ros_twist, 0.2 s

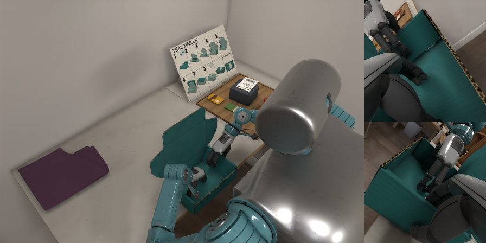R 380 -177 856, 2 14 -99, 14 98 14, 29, tips 15 28 124, 21 70 125, 5 73 125. L 370 -25 836, 1 -2 -100, -12 99 -2, 85, tips 16 5 124, 21 -96 126, 4 -95 125. Base. Camera -54 513 1818, 50 -54 -67, -73 -68 0

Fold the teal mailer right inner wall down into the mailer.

right_twist: {linear: {x: 0.001, y: 0.000, z: -0.003}, angular: {x: 0.00, y: 0.00, z: 0.00}}
right_gripper: {position: 0.011}
right_thumb: {thumb_x: 0.000, thumb_y: 0.016, thumb_z: -0.001}
right_index: {index_x: 0.000, index_y: -0.015, index_z: -0.001}
right_middle: {middle_x: 0.000, middle_y: -0.005, middle_z: 0.002}
left_twist: {linear: {x: 0.000, y: 0.000, z: 0.000}, angular: {x: 0.00, y: 0.00, z: 0.00}}
left_gripper: {position: 0.082}
left_thumb: {thumb_x: 0.000, thumb_y: 0.000, thumb_z: 0.000}
left_index: {index_x: 0.000, index_y: 0.000, index_z: 0.000}
left_middle: {middle_x: 0.000, middle_y: 0.000, middle_z: 0.000}
cmd_vel: {linear: {x: 0.000, y: 0.000}, angular: {z: 0.00}}
